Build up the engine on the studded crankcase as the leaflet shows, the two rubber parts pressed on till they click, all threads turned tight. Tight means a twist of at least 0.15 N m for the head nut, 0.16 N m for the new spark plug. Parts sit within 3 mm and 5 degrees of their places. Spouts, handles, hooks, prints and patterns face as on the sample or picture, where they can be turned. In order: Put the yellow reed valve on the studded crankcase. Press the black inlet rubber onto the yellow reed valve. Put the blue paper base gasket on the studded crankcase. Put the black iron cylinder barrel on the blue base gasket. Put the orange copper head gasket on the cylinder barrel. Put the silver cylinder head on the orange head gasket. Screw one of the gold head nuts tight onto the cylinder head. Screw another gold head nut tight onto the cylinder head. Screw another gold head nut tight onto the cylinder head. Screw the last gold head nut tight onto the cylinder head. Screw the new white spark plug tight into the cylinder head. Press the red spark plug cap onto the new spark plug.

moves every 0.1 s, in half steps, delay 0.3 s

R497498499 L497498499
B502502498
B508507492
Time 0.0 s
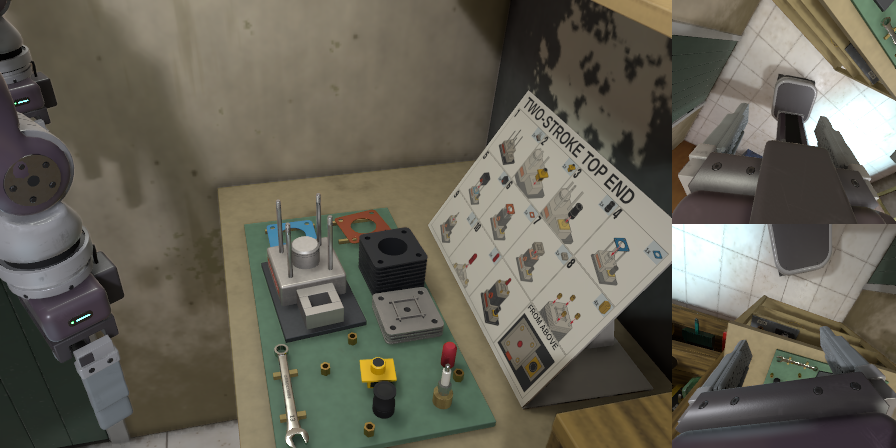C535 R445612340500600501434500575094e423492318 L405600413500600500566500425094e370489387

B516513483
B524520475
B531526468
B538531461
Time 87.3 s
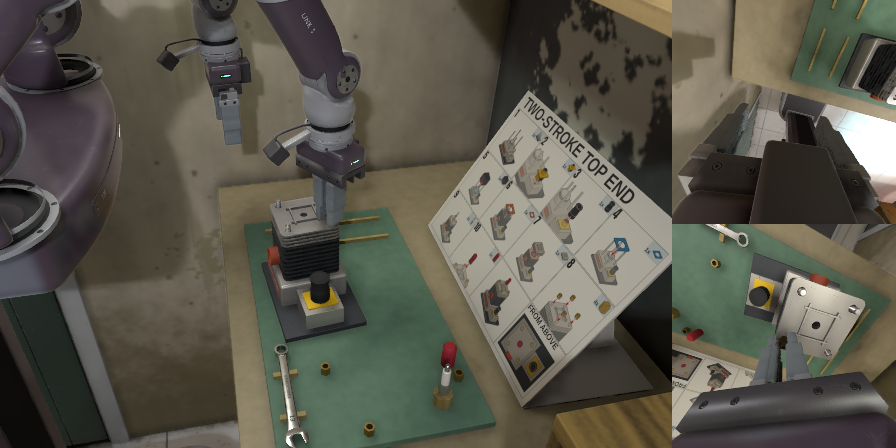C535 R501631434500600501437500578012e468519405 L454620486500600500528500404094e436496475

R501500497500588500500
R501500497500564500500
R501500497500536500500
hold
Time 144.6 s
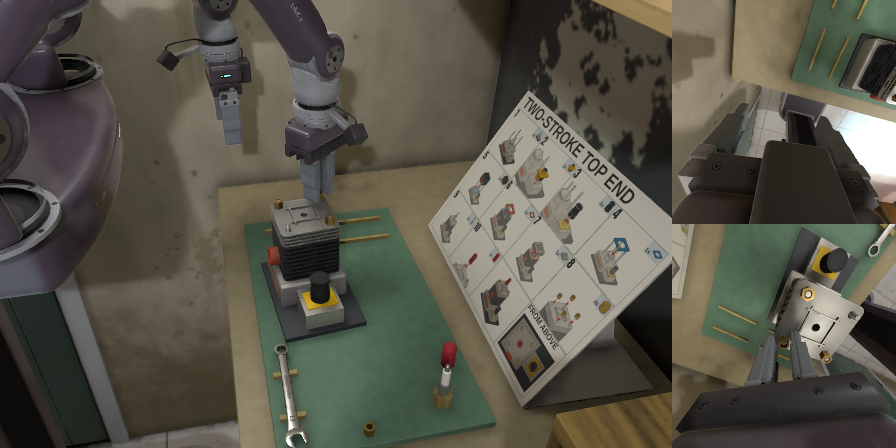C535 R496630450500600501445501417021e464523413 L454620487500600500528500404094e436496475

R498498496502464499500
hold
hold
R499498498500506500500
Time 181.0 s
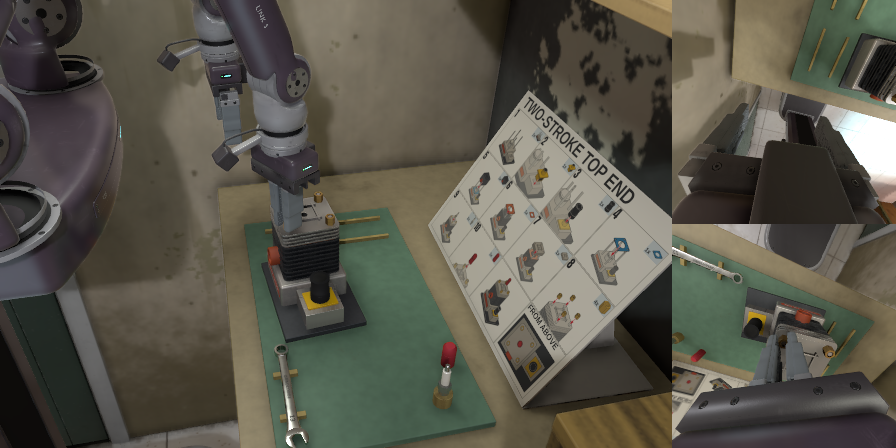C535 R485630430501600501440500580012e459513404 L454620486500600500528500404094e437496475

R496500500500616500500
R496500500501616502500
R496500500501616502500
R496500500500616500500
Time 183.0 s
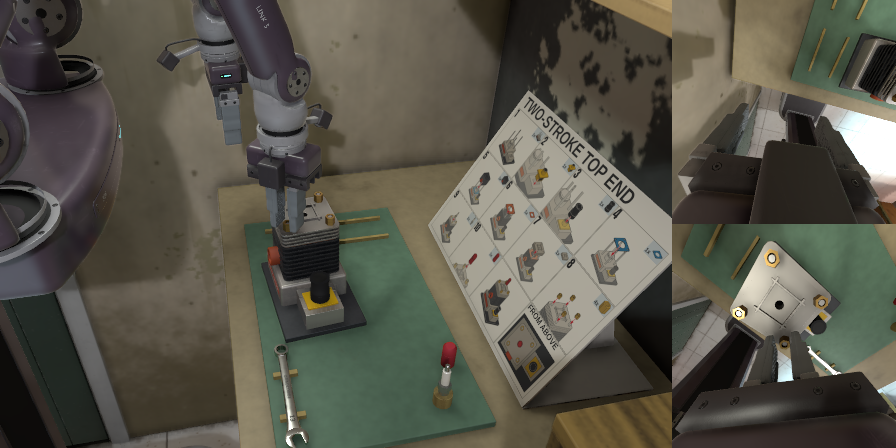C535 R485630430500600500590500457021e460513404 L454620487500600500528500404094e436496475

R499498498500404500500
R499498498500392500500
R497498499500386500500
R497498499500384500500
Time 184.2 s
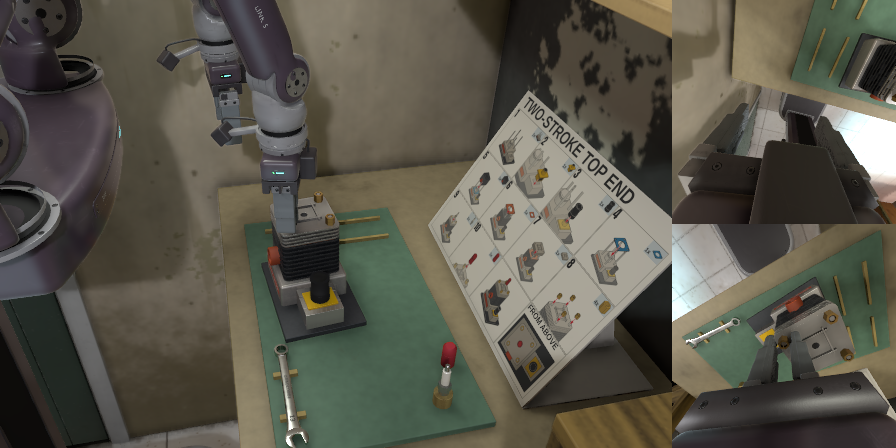C535 R485630429501600501496499600021e459513404 L454620486500600500528500404094e436496475

R498498496500386500500
R499498498500384500500
R499498498500384500500
R499500498500384500500
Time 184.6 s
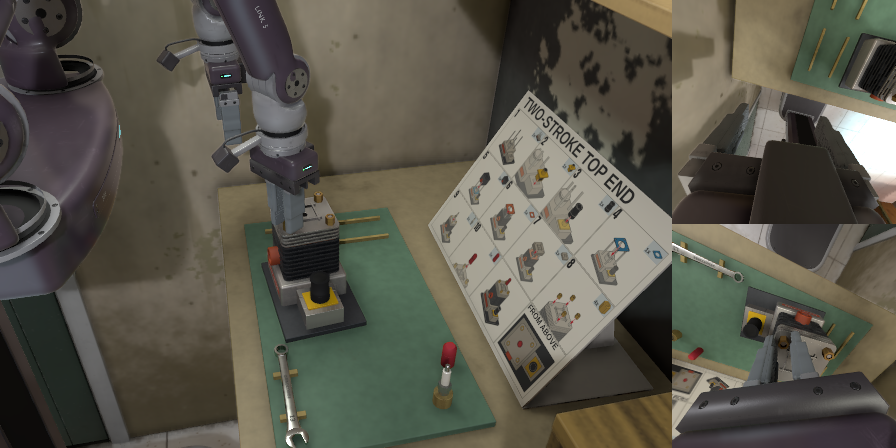C535 R485630429501600501422500563021e460513404 L454620486500600500528500404094e436496475

R497500499500384500500
R497498497500384500500
R498498496500384500500
R498498496499384498500
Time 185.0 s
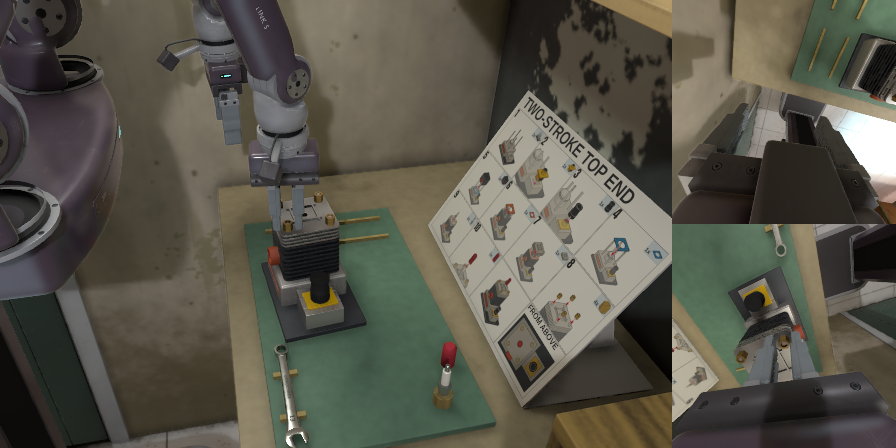C535 R485630430500600501401500483021e460513404 L454620486500600500528500404094e436496475

R499498498499384498500
R497498499500388500500
R497498499500408500500
R499500498500434500486
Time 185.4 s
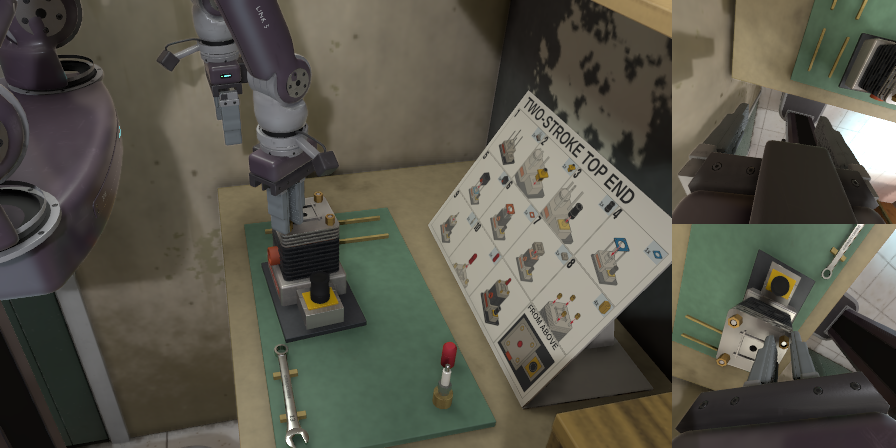C535 R485630429501600500448501414021e460513404 L454620486500600500528500404094e436496475

R499500498500464500500
R498498496
hold
R499498498502506499500
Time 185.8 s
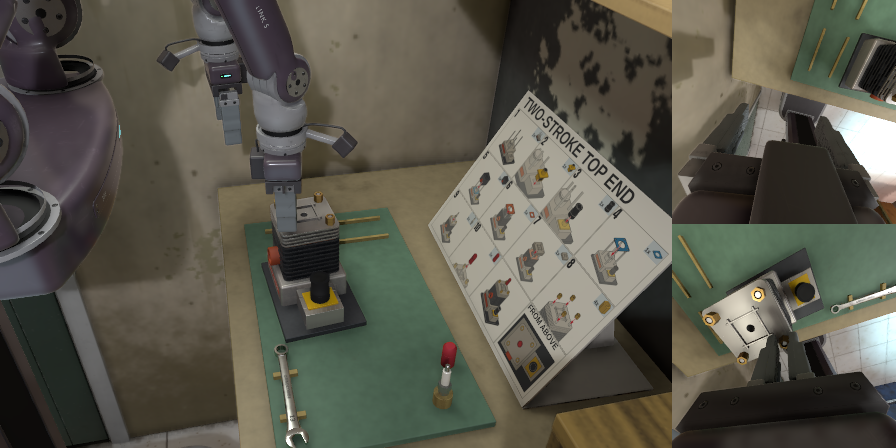C535 R485630429500600500506500400013e460513404 L454620486500600500528500404094e436496475

R499498498502536499500
R499498498500570500500
R499498498500596500500
R499498498502608499500
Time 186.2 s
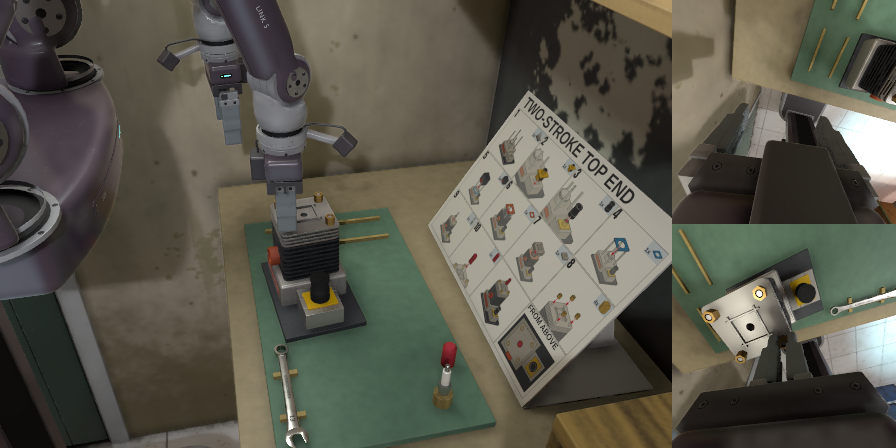C535 R485630429500600500504500400012e460513404 L454620487500600500528500404094e437496475

R499498498500614500500
R499498498499616498500
R499498498499616498500
R499498498499616498500
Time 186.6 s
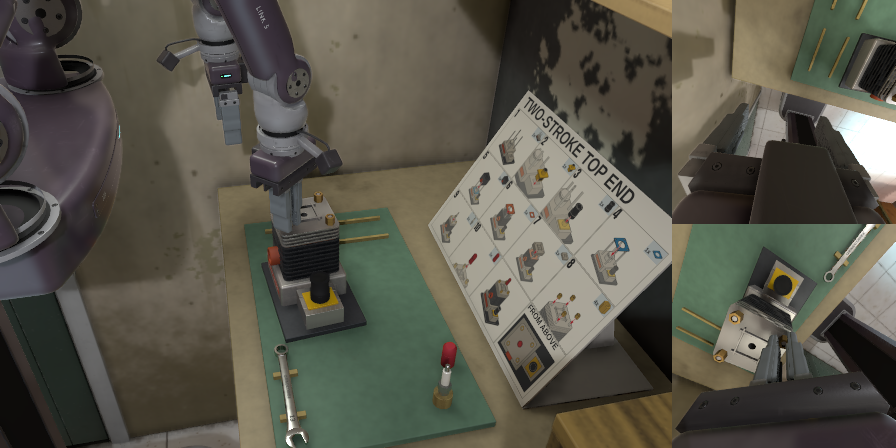C535 R485630429500600501437500422012e460513404 L454620487500600500528500404094e437496475

R498498496499614498500
R498498496499614498500
R497498497499616498500
R497498497499616498500
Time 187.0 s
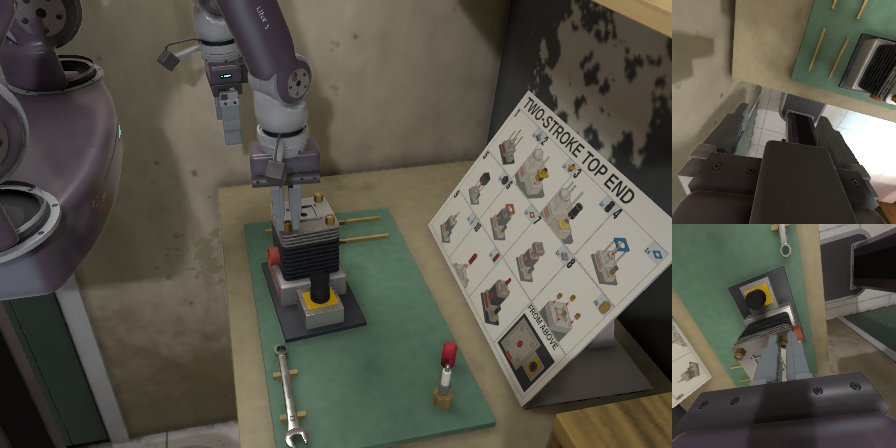C535 R485630430500600501400500497012e460513404 L454620486500600500528500404094e437496475

R497498497500616500500
R497498497500616500500
R497498497500616500500
R497498497500616500500
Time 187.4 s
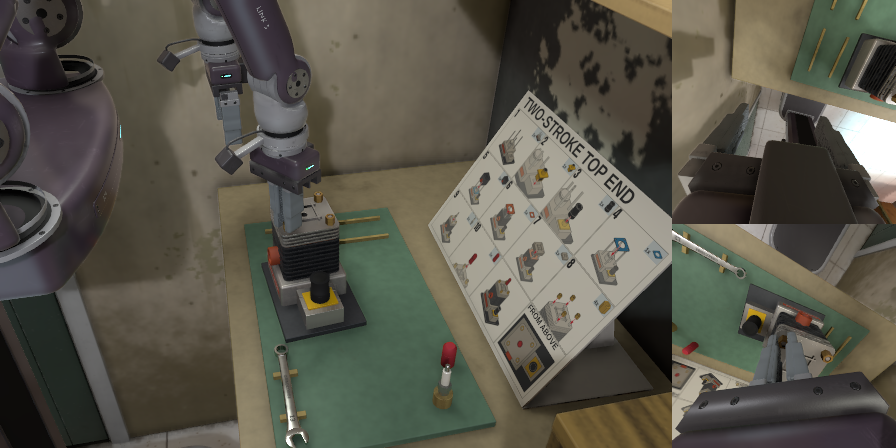C535 R485630429501600501432500573012e460513404 L454620486500600500528500404094e436496475

R497498497500616500500
R497498499500616500500
R497498499500616500500
R497498499500616500500
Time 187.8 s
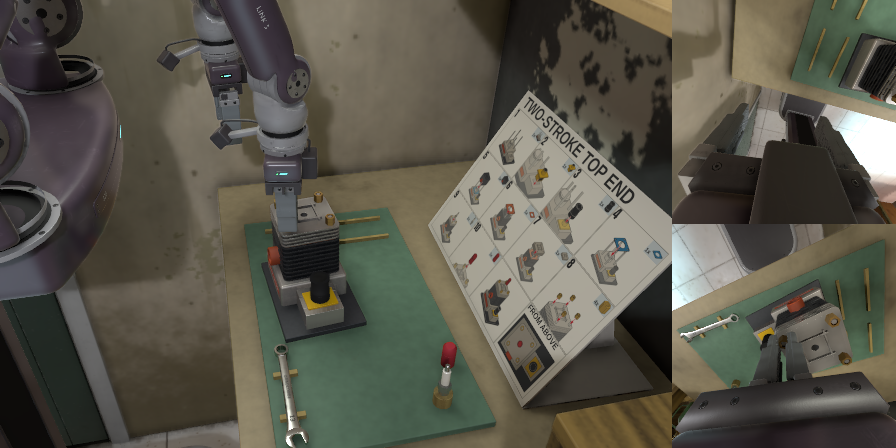C535 R485630429501600500510499599012e460513404 L454620486500600500528500404094e436496475

R497498499500616500500
R497498499500616500500
R497498499501616497500
R497498499501612497500
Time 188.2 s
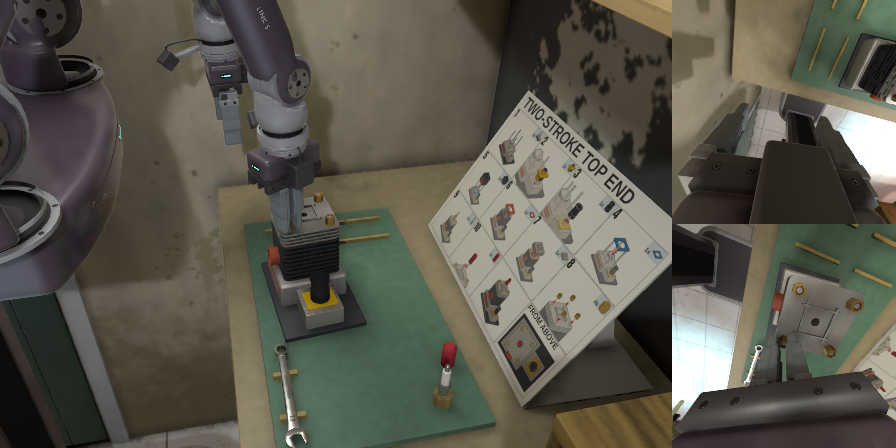C535 R485630429500600500582500557012e460513404 L454620486500600500528500404094e436496475

R497498499499592498500
R497498499500566500500
R497498499500536500500
hold
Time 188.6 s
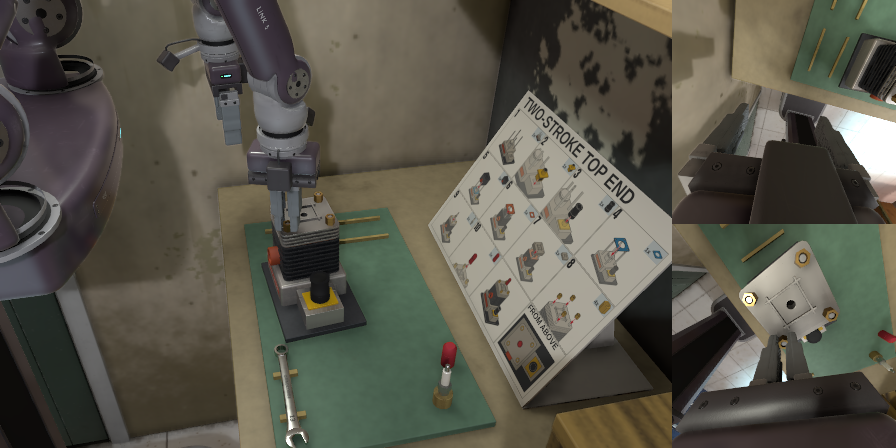C535 R485631429500600500598500479012e460513404 L454620486500600500528500404094e436496475

hold
hold
R497498499499500498510
R497498499499500498509
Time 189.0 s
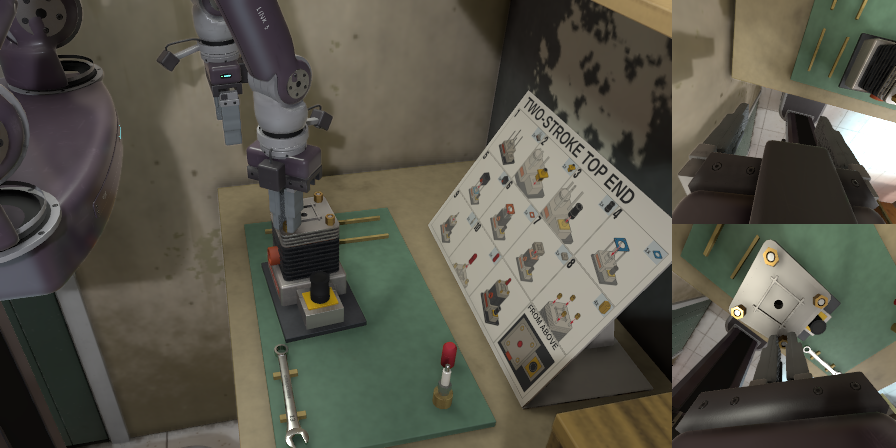C535 R485631429500600500590500457012e460513404 L454620486500600500528500404094e436496475

hold
hold
R499500498500480500500
R499500498500446500500
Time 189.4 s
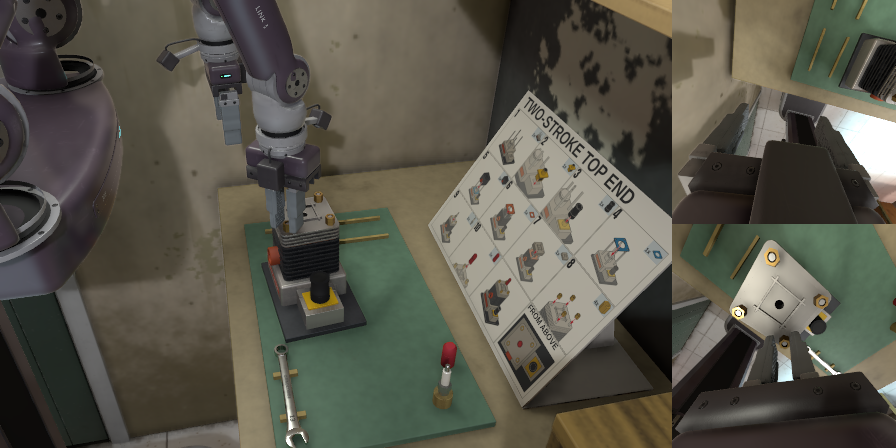C535 R485630429501600500590499457021e460513404 L454620487500600500528500404094e436496475

R499498498500416500500
R499498498501396502500
R499498498501388502500
R498498496500386500500
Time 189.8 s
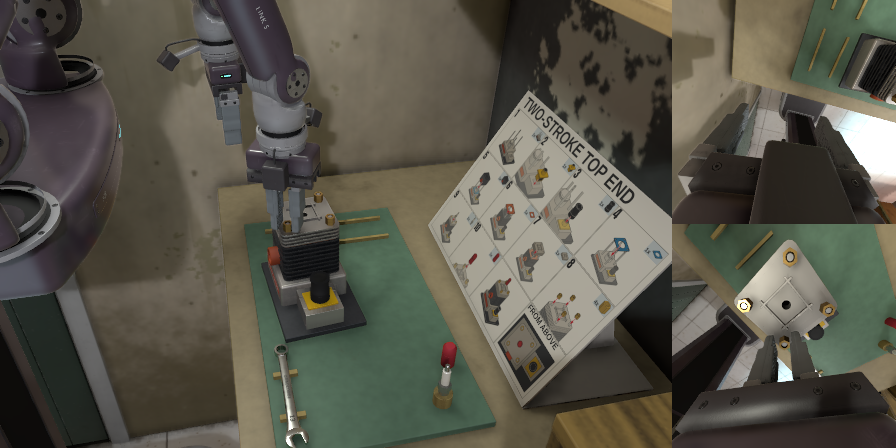C535 R485631429501600500598499482021e460513404 L454620486500600500528500404094e437496475

R498498496500384500500
R497498499500384500500
R497498499500384500500
R499498498500384500500
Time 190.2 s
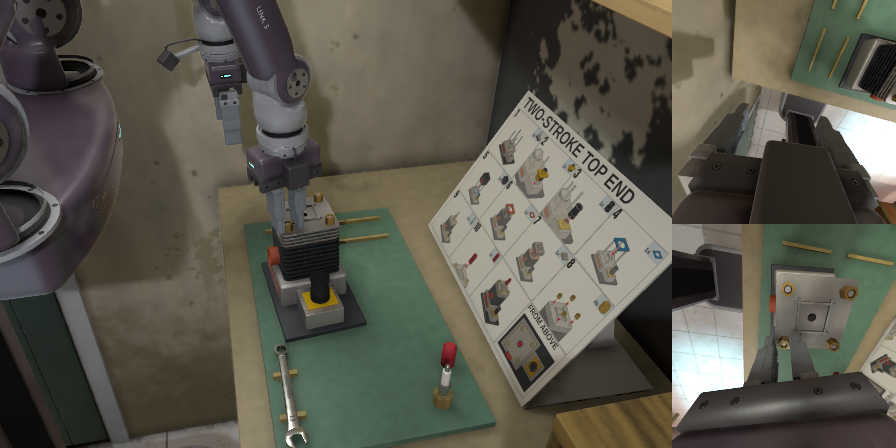C535 R485630429501600500580499560021e460513404 L454620486500600500528500404094e436496475

R499498498500384500500
R499500498500384500500
R499500498500384500500
R498498496500384500500
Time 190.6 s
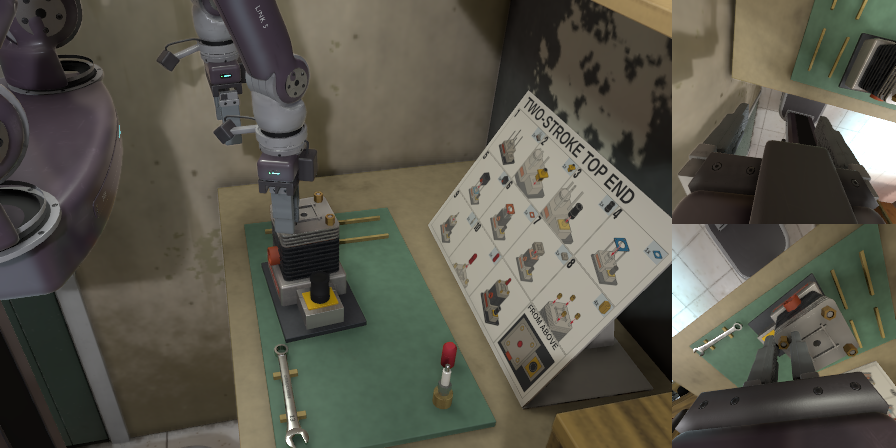C535 R485630429501600500507500600021e460513404 L454620487500600500528500404094e436496475

R497498497500384500500
R497498499500384500500
R499498498498384501500
R499498498498384501500
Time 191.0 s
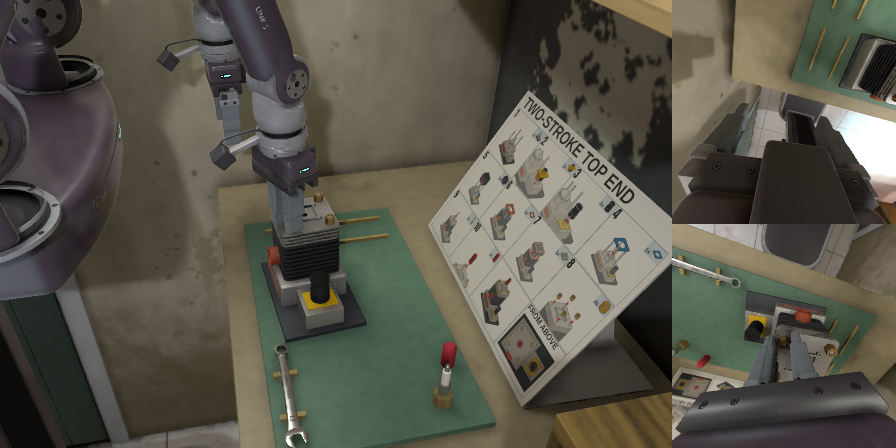C535 R485630429501600501429500571021e460513404 L454620487500600500528500404094e436496475

R499498498500384500500
R499498498500384500500
R499498498500386500500
R497498499500384500500
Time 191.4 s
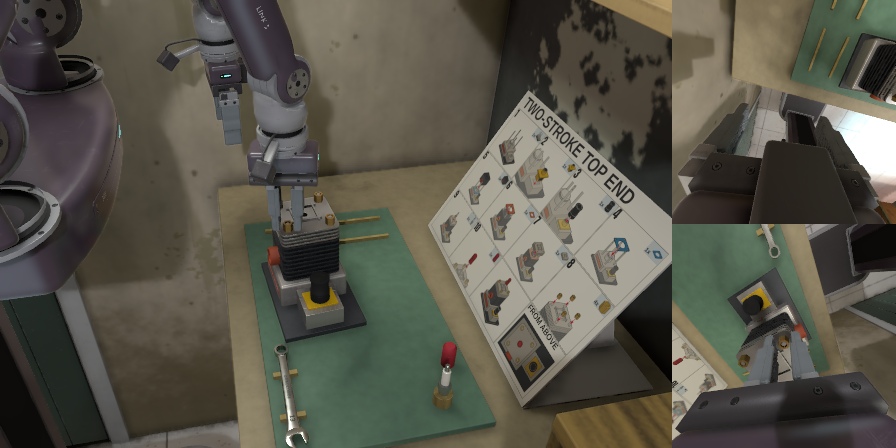C535 R485631429500600500400500493021e460513404 L454620486500600500528500404094e436496475

R497498497500384500500
R498498496500384500500
R499498498500398500500
R499498498500420500500
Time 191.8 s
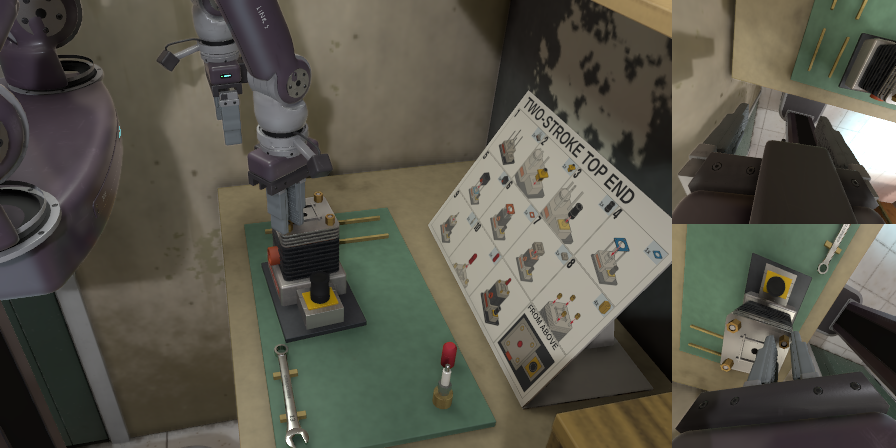C535 R485630430500600500440500420021e460513404 L454620486500600500528500404094e436496475

R499500498500448500486
hold
R497498499502494499500
R497498499
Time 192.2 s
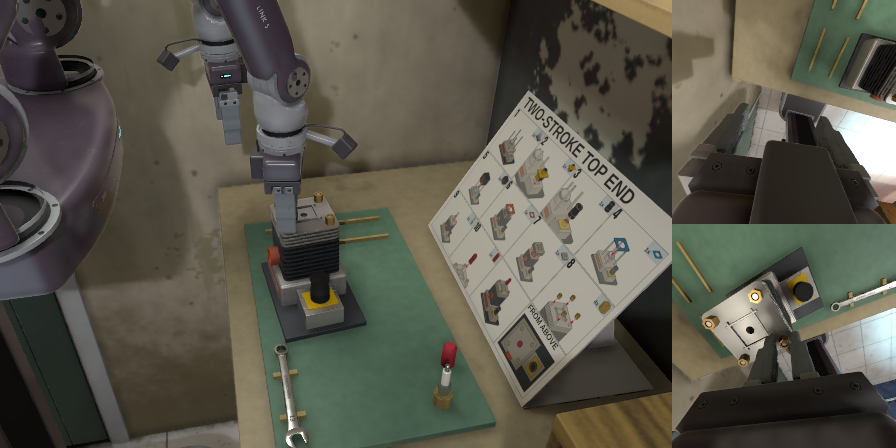C535 R485630429501600500503500400021e460513404 L454620486500600500528500404094e436496475

R497498499500520500500
R497498499500554500500
R497498499502584499500
R497498499502604499500
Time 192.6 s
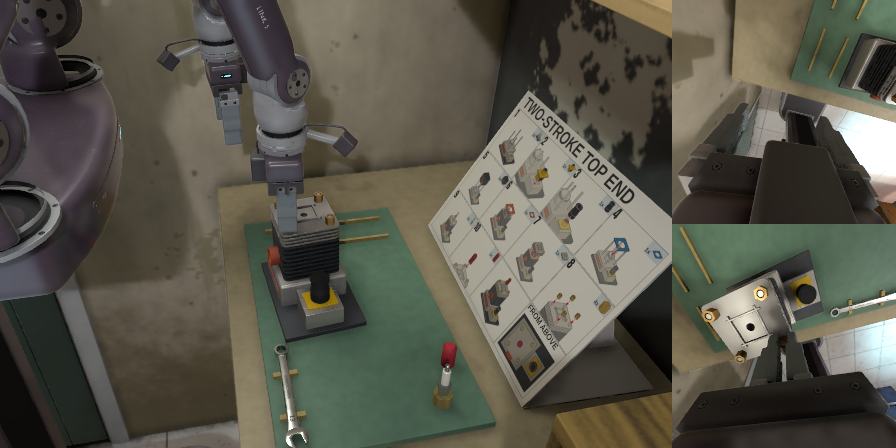C535 R485631429501600500508500400012e460513404 L454620486500600500528500404094e437496475

R497498499502614499500
R497498499502616499500
R497498499502616499500
R497498499500616500500
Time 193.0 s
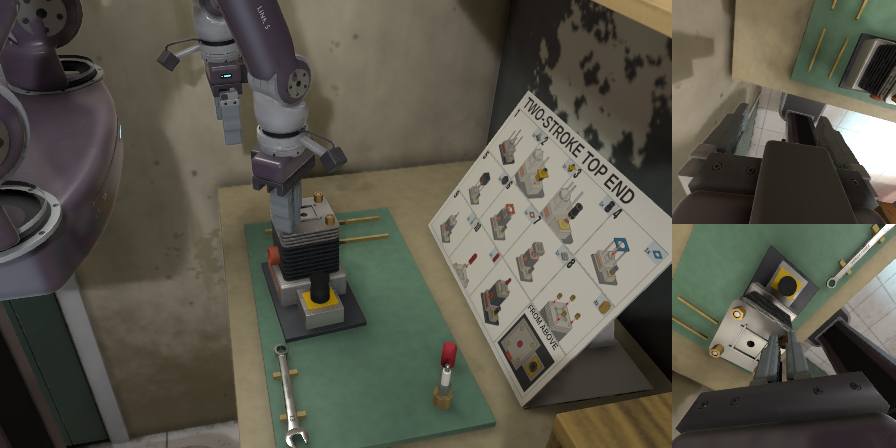C535 R485631429500600500446500416012e460513404 L454620486500600500528500404094e436496475

R497498499499616498500
R497498499499616498500
R497498499500616500500
R497498499500616500500
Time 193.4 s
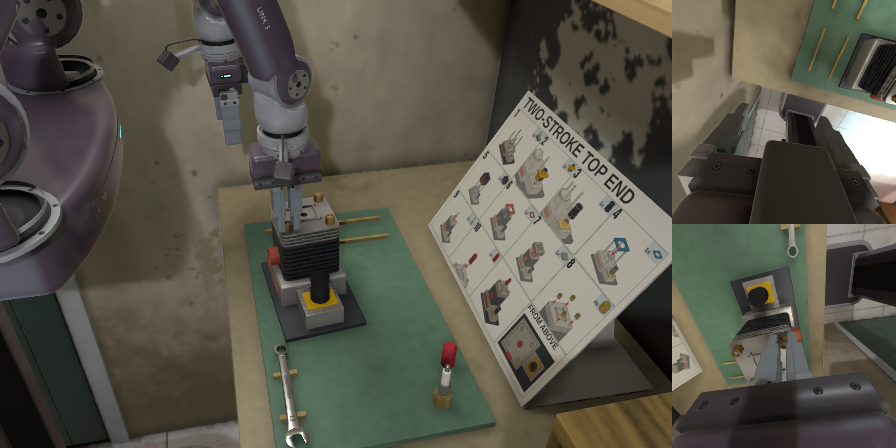C535 R485631429500600501401500486012e460513404 L454620486500600500528500404094e436496475

R497498499500616500500
R497498499499616498500
R497498499499616498500
R497498499500616500500
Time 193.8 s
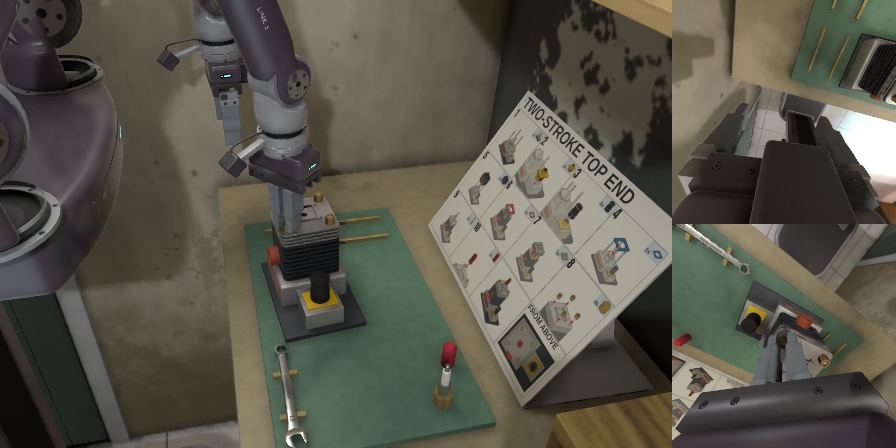C535 R485631429500600501424500565012e460513404 L454620486500600500528500404094e436496475

R497498499500614500500
R497498499500616500500
R497498499500616500500
R497498499500616500500
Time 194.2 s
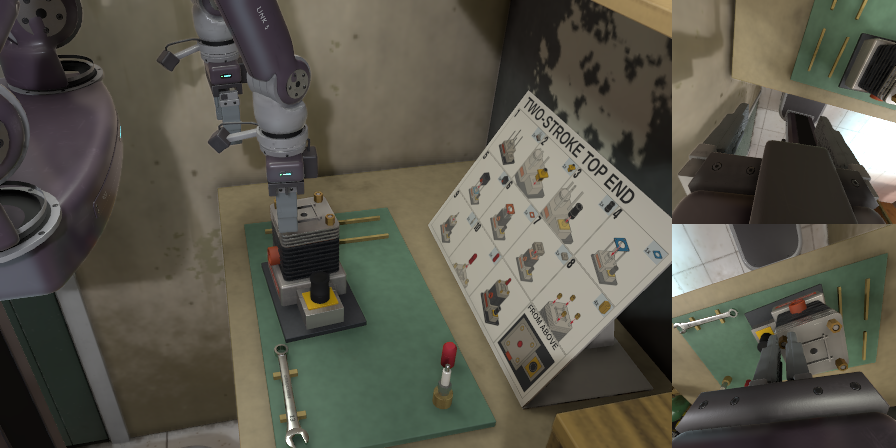C535 R485631429501600500499500600012e460513404 L454620486500600500528500404094e436496475

R497498499500616500500
R497498499501616497500
R497498499501616497500
R497498499499616498500
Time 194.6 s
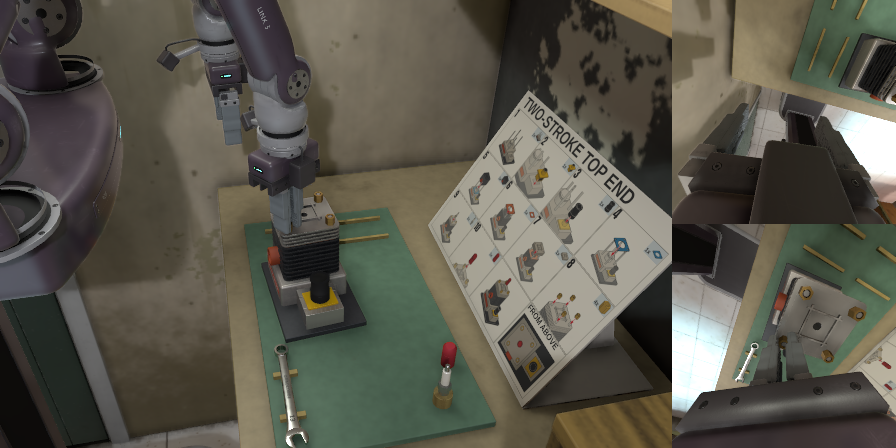C535 R485631429500600500575500566012e460513404 L454620486500600500528500404094e436496475

R497498499500604500500
R497498499500580500500
R497498499499550498500
R497498499499524498500
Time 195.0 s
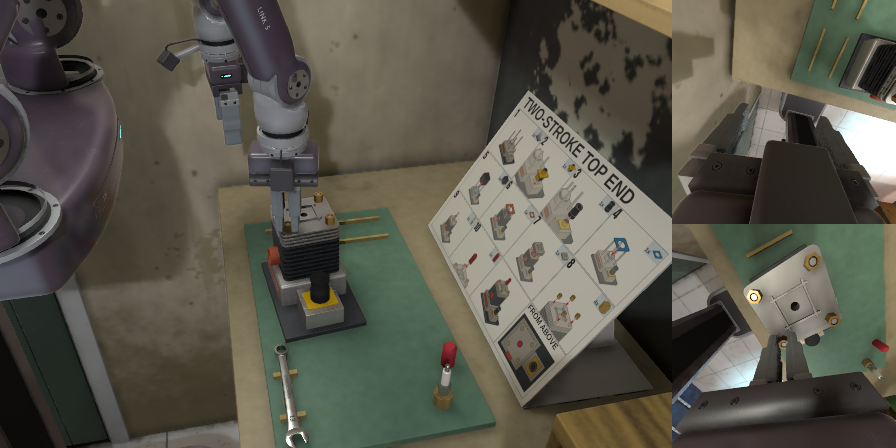C535 R485631429500600500599500488012e460513404 L454620486500600500528500404094e436496475

hold
hold
R497498499500498500510
R497498499500498500509
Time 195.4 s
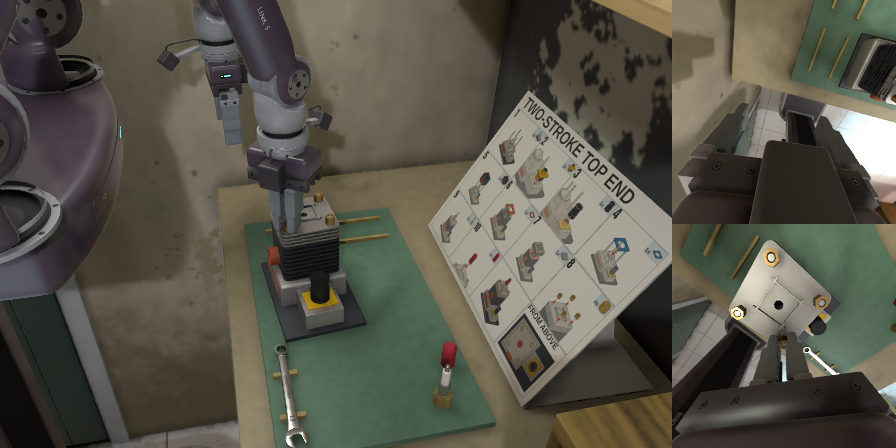C535 R485631429500600500590500457012e460513404 L454620486500600500528500404094e436496475

R499498498500494500500
R499500498500464500500
R499500498500430500500
R499498498500402500500
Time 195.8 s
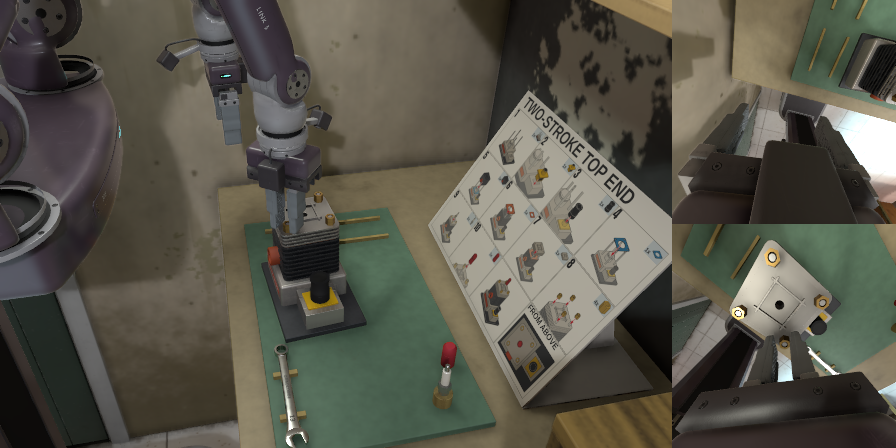C535 R485631430500600500591500458021e460513404 L454620487500600500528500404094e436496475

R498498496500390500500
R498498496502384499500
R499498498502382499500
R499498498500382500500
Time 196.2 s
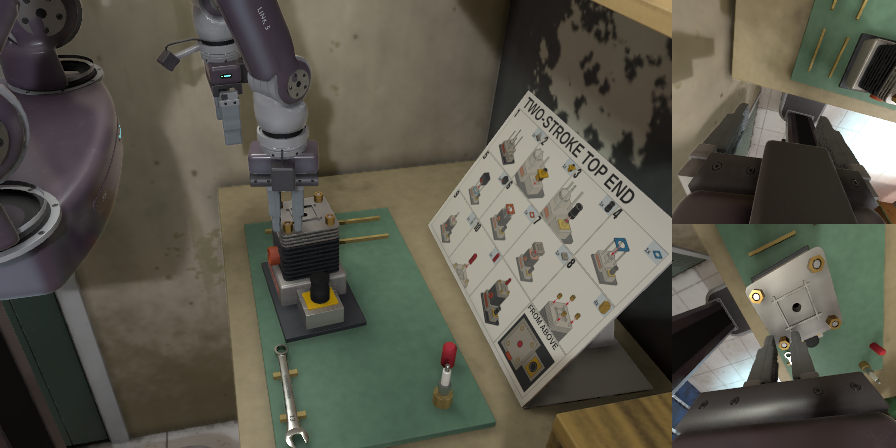C535 R485631430500600500599500512021e460514404 L454620486500600500528500404094e436496475

R497498499500382500500
R497498499500382500500
R499498498500382500500
R498500496500384500500
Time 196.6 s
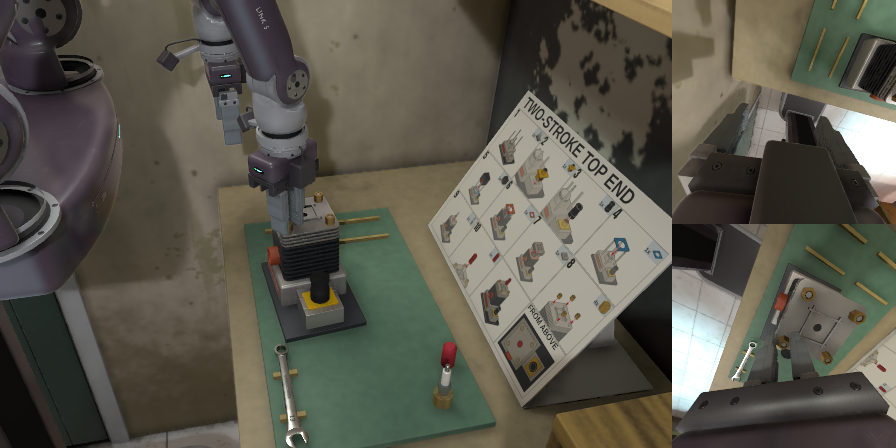C535 R485631429501600500555499583021e460513404 L454620486500600500528500404094e436496475

R498500496500384500500
R499498498500382500500
R499498498500386500500
R497498499500406500500
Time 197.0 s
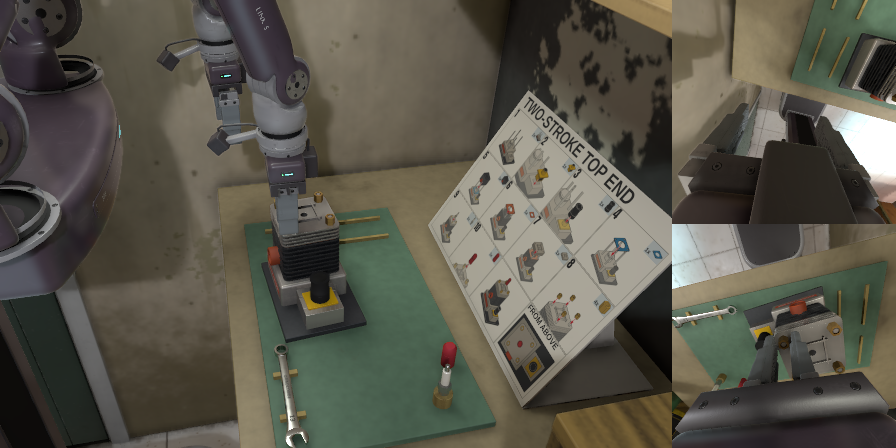C535 R485631429501600501472499596021e460513404 L454620486500600500528500404094e436496475

R497498497500432500486
R499498498500464500500
hold
hold
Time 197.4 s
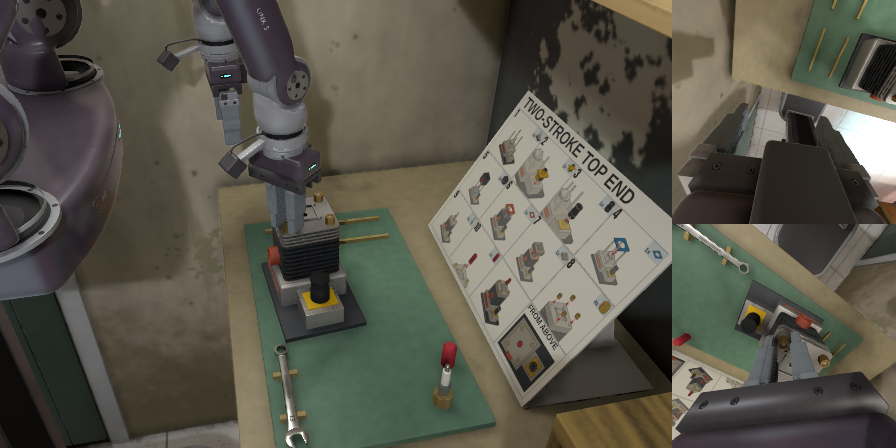C535 R485631430500600501414500551021e460513404 L454620486500600500528500404094e436496475

R497498499499506498500
R497498499499534498500
R497498499500568500500
R499498498500594500500
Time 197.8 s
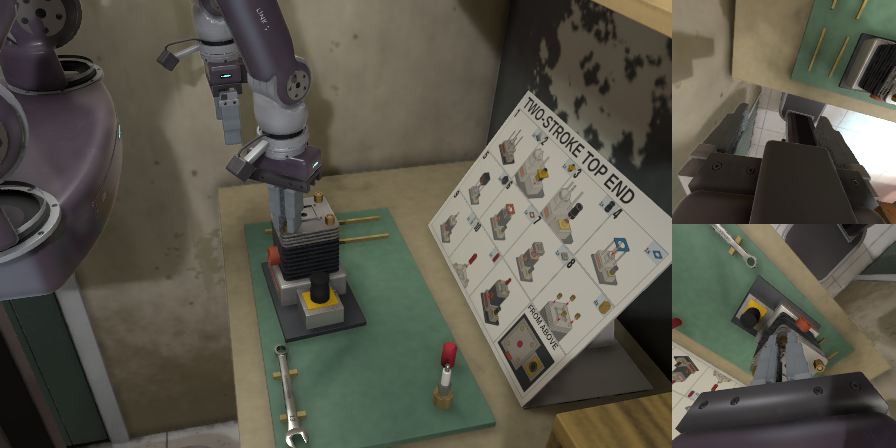C535 R485631429500600501410500543012e460513404 L454620486500600500528500404094e436496475

R499498498500606500500
R499498498500610500500
R499498498500612500500
R499498498500612500500
